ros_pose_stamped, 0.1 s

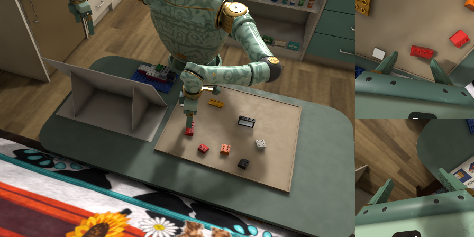R 455 -332 183, 0 0 -100, 35 94 0, 110. L 585 272 70, -1 0 -100, 93 37 -1, 80. Base. Camera 1272 590 957, -56 -31 -77, -50 87 2
right_pose: {position: {x: 0.4550, y: -0.3321, z: 0.1829}, orientation: {x: 0.175, y: 0.985, z: 0.000, w: 0.002}}
right_gripper: {position: 0.1100}
left_pose: {position: {x: 0.5849, y: 0.2719, z: 0.0697}, orientation: {x: -0.563, y: -0.826, z: 0.004, w: 0.002}}
left_gripper: {position: 0.0803}
base: {forward: 0.0000, left: 0.0000, turn_left: 0.000}

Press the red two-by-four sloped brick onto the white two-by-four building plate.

right_pose: {position: {x: 0.4551, y: -0.3323, z: 0.1828}, orientation: {x: 0.175, y: 0.985, z: 0.000, w: 0.001}}
left_pose: {position: {x: 0.6013, y: 0.2823, z: 0.0583}, orientation: {x: -0.555, y: -0.832, z: -0.002, w: 0.000}}
left_gripper: {position: 0.0809}
